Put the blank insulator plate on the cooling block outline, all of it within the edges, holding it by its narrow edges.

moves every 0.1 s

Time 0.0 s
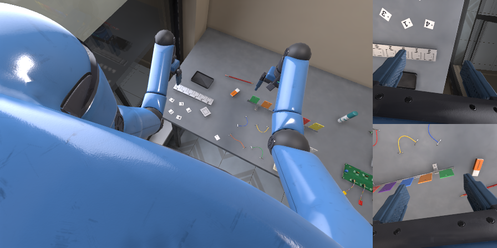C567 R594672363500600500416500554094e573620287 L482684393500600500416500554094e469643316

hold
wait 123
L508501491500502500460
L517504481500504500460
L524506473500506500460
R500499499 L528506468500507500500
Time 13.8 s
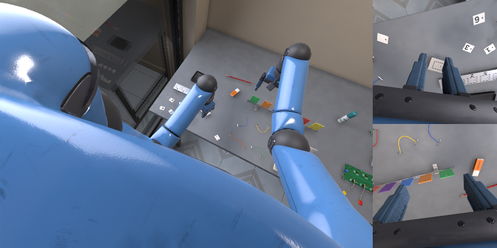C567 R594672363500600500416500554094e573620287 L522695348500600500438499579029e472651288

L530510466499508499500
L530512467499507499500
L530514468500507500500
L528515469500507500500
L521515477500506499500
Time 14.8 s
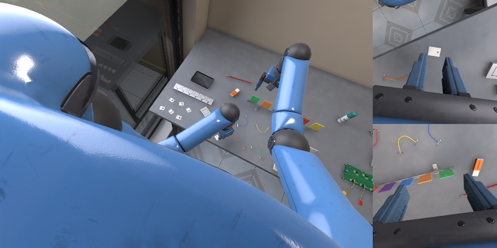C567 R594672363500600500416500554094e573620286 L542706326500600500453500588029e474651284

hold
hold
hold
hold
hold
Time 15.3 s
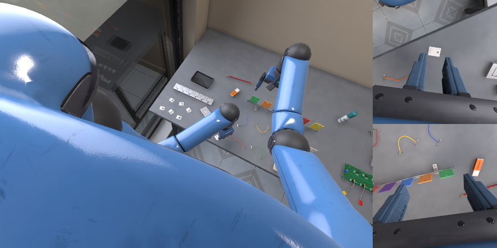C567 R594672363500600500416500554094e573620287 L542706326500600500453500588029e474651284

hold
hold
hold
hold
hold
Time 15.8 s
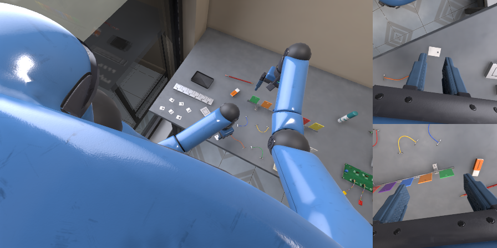C567 R594672363500600500416500554094e573620287 L542706326500600500453500588029e474651284

hold
hold
hold
hold
hold
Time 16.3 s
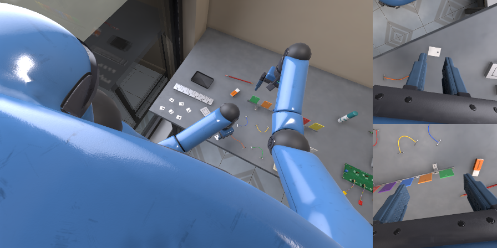C567 R594672363500600500416500554094e573620287 L542706326500600500453500588029e474651284

L501512499
L501524499500499500500
L500524499
L500518500
L500512500
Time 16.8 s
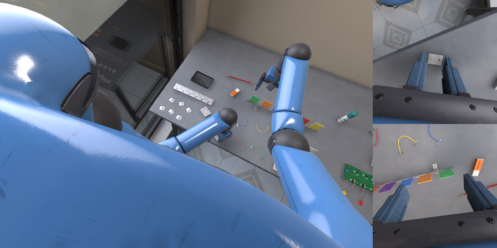C567 R594672363500600500416500554094e573620287 L542716326500600499452500588029e474651285

L500507500501497500500
L500504500501485500500
L500501499500471500500
L500501500500465500500
L501501501500464500500
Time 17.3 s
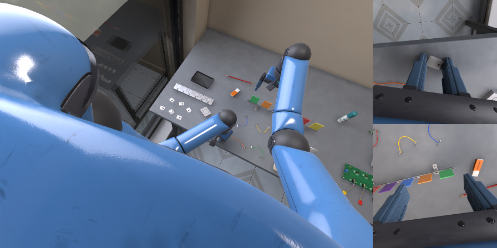C567 R594672364500600500416500554094e573620287 L542718326500600500424500565029e475651285

L500501501500464500500
L500501501500468500500
L502498504500487500500
L504496508500506500500
L509497516500515500500
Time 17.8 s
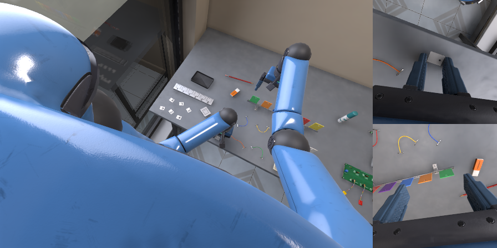C567 R594672363500600500416500554094e573620287 L543717328500600500406500534029e476651286

L511500520500516500486
L507502513500509500500
L502503504500503500500
L500502500
hold
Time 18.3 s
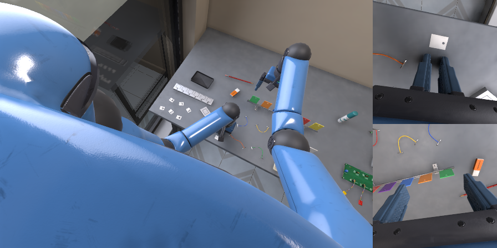C567 R591674361500600500416500554094e569622285 L543719332500600500413500549015e477651288

hold
hold
hold
hold
hold
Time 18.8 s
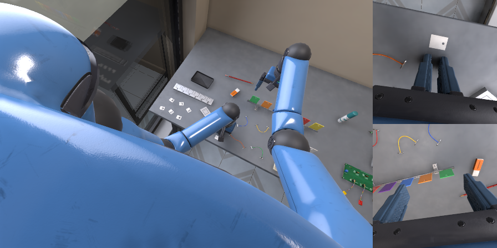C567 R594672363500600500416500554094e573620287 L546718333500600500412500548015e480650289

hold
hold
hold
hold
hold
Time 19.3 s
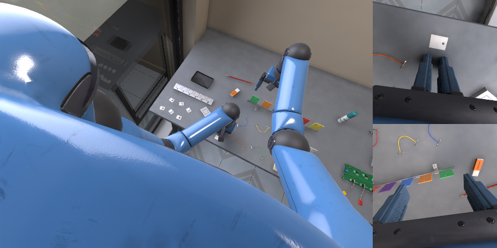C567 R594672363500600500416500554094e573620287 L546718334500600500412500548015e480650289

hold
hold
hold
hold
hold
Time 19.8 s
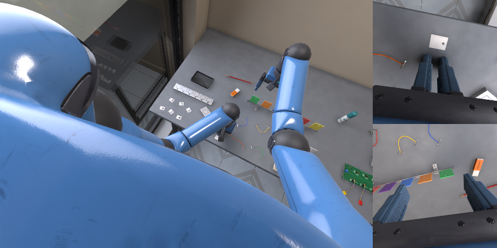C567 R594672363500600500416500554094e573620287 L546718334500600500412500548015e480650289

hold
hold
L499501496
L498501494
L497501493
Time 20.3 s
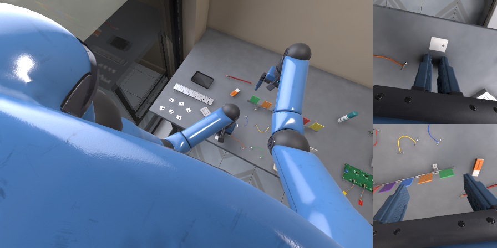C567 R594672363500600500416500554094e573620286 L546718333500600500412500548015e479650288

L496501493
L496501493
L496501493
L496501493
L496501493
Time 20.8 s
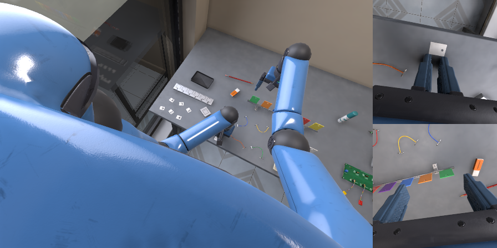C567 R594672363500600500416500554094e573620287 L544718329500600500412500548015e477650286

hold
L499501498
hold
hold
hold
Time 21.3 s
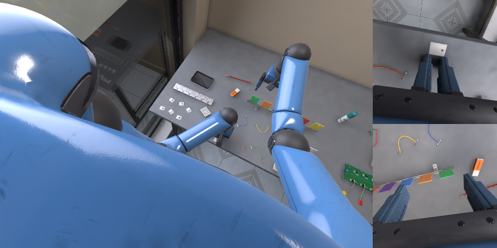C567 R594672363500600500416500554094e573620287 L544718328500600500412500548015e476651286

hold
hold
hold
hold
hold
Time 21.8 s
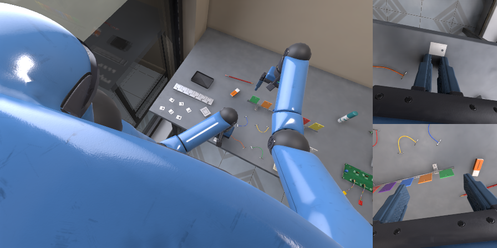C567 R594672363500600500416500554094e573620287 L544718328500600500412500548015e476651286

hold
hold
hold
hold
hold
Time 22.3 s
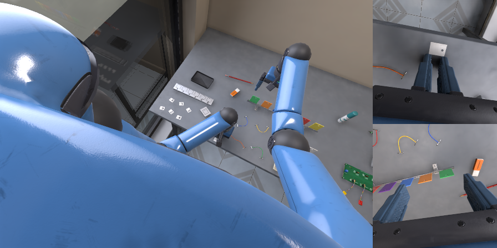C567 R594672363500600500416500554094e573620287 L544718328500600500412500548015e476651286

hold
hold
hold
hold
L498501497
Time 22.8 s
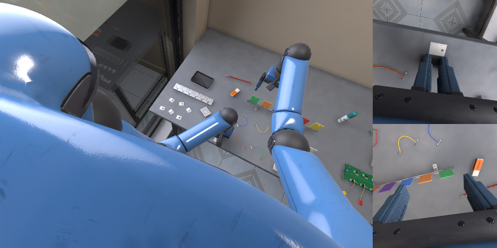C567 R594672363500600500416500554094e573620287 L544718328500600500412500548015e476651286

L497501494
L496501493
L496501492
L496501493
L498501496500500500523
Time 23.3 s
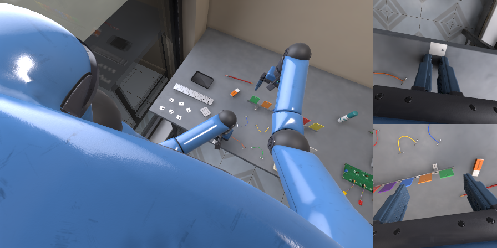C567 R594672363500600500416500554094e573620287 L542718325500600500412500548015e473651284

L499498499
L500495500
L499492497
L496492491
L491496484
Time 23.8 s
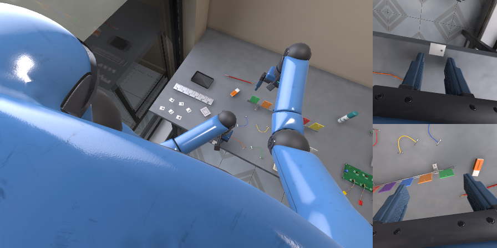C567 R594672363500600500416500554094e573620286 L541715322500600500412500548038e471651282

L488499479
L490502481
L493505487
L497506494
L500505499
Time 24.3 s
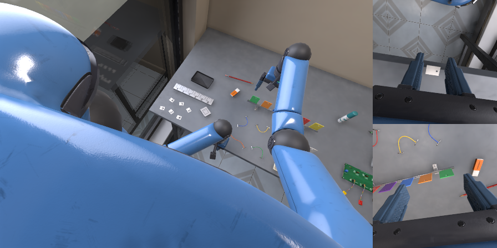C567 R594672363500600500416500554094e573620287 L536717315500600500412500548038e465652279

L500505500
L500504500
hold
hold
hold
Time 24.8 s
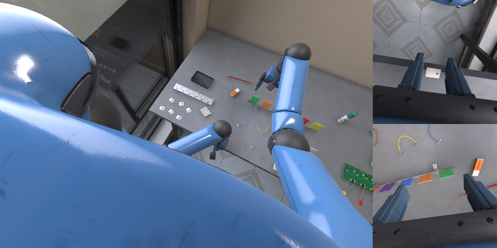C567 R594672363500600500416500554094e573620287 L536718314500600500412500548038e465652279

hold
hold
hold
hold
hold
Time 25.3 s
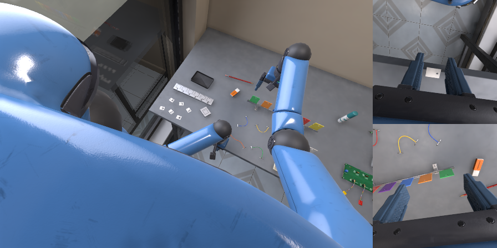C567 R594672363500600500416500554094e573620287 L536718314500600500412500548038e465652279

hold
hold
hold
hold
hold
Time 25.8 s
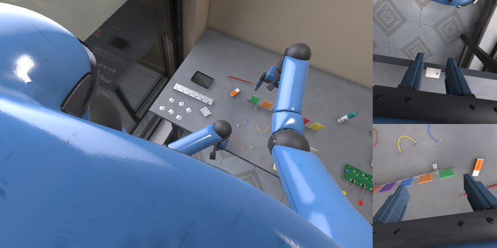C567 R594672363500600500416500554094e573620287 L536718314500600500412500548038e465652279

hold
L500500500500500500497
hold
hold
L500499500500500500497
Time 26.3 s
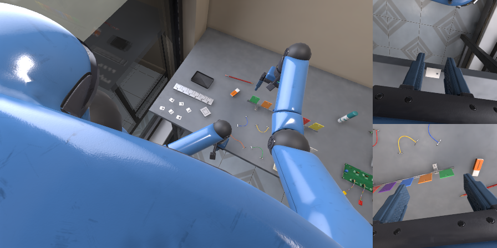C567 R594672363500600500416500554094e573620287 L536718315500600500412500548035e465652279

hold
L500500500500500500497
hold
L500500500500500500497
hold
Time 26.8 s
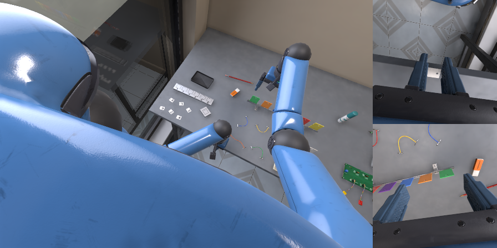C567 R594672363500600500416500554094e573620287 L536718315500600500412500548026e465652279

L500499500500500500497
hold
L500500500500500500497
hold
L500497500
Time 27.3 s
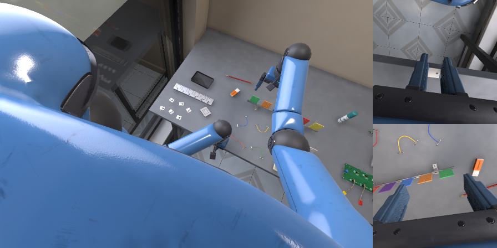C567 R594672363500600500416500554094e573620287 L536718315500600500412500548024e465652279

L500492500
L498486503500502500500
L497481509500506500500
L494480521500510500500
L491481533500512500500
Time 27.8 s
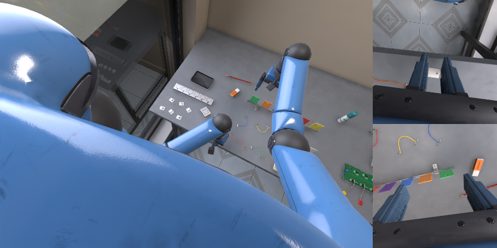C567 R594672363500600500416500554094e573620287 L535710320500600500417500556024e466652279

L489484540500513501500
L489489543500514501500
L488493544500514500500
L488496544500514500500
L488498544501514500500
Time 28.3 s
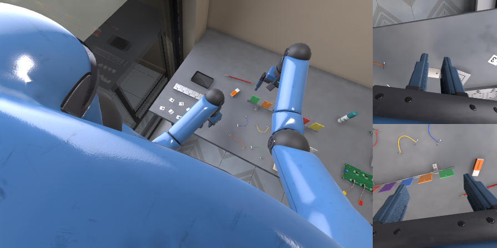C567 R594672363500600500416500554094e573620286 L528705343500600499434501575024e472651287

L488499544501513500500
L490501535501511501500
L494502523501508501500
L497501512
hold
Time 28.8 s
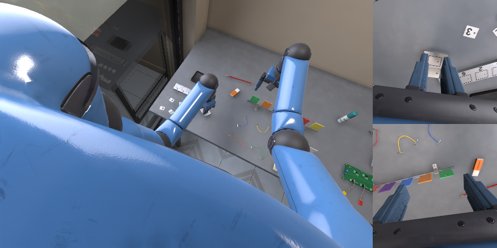C567 R591674362500600500416500554094e569622285 L521707358500600500449500586024e473651294

hold
hold
hold
hold
hold
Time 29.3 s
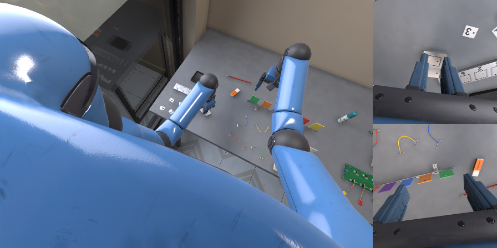C567 R594672363500600500416500554094e573620287 L524705360500600500448500586024e476649295

hold
hold
hold
hold
hold
